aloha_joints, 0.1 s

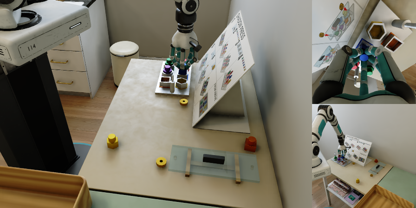R joints -46 49 95 0 36 -133, 452 407 854, 0 0 -100, -100 1 0, 18, tips 0 -17 146, 16 -5 146, 10 14 146, -10 14 146, -16 -5 146. Torso joints 745. Base. Camera 834 -488 1418, -39 68 -62, 87 49 -1
[-0.804, 0.862, 1.652, -0.008, 0.625, -2.319, 0.12, 0.000, -0.017, 0.146, 0.016, -0.005, 0.146, 0.010, 0.014, 0.146, -0.010, 0.014, 0.146, -0.016, -0.005, 0.146, 0.745, 0.000, 0.000, 0.000]

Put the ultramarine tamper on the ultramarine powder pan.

[-0.804, 0.872, 1.647, -0.008, 0.619, -2.319, 0.02, 0.000, -0.005, 0.140, -0.001, -0.001, 0.136, 0.001, -0.001, 0.136, 0.000, 0.000, 0.136, 0.001, 0.001, 0.136, 0.745, 0.000, 0.000, 0.000]
